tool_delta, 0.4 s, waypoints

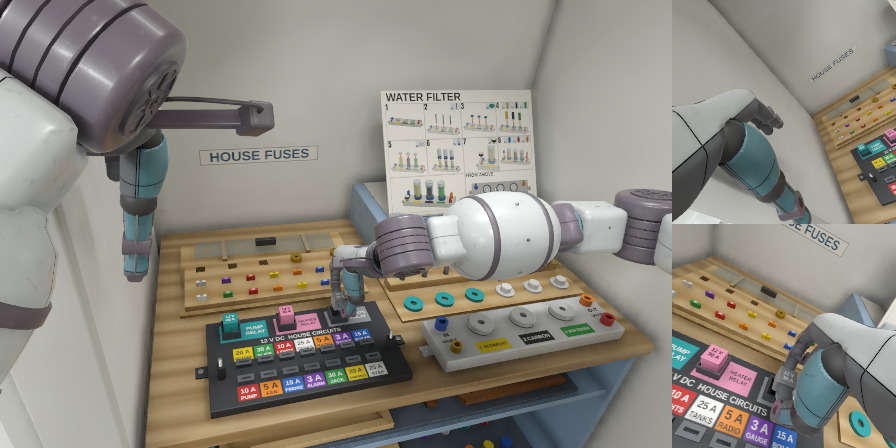R 50 592 682, -15 99 1, -24 -4 97, 10, tips 25 36 133, 27 77 135, 9 55 79. L -191 240 400, -19 96 18, 34 24 -91, 119, tips 22 14 152, 30 -130 154, 6 -130 154. Base. Camera 650, 4 52 85, 100 -7 0

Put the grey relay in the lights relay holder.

R500500502498500502490t501509496i502491496m500500500 L500500500 B500500500
